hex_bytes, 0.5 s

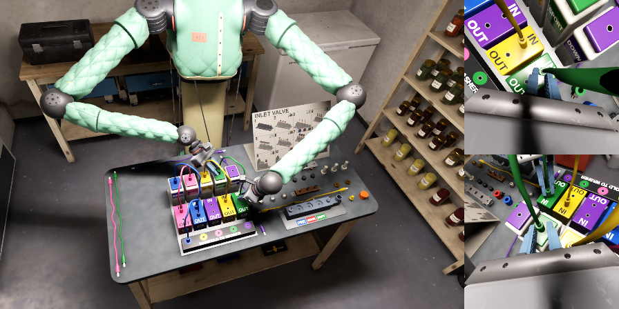R 18 1067 812, 67 66 -34, -45 0 -89, 21. L 127 1124 722, -46 86 23, 46 0 89, 13. Base. Camera 1210, 6 76 65, 100 -8 0

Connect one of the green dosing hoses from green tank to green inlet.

8037F07EC800800800CEF80A81280E800800800FF2800800800
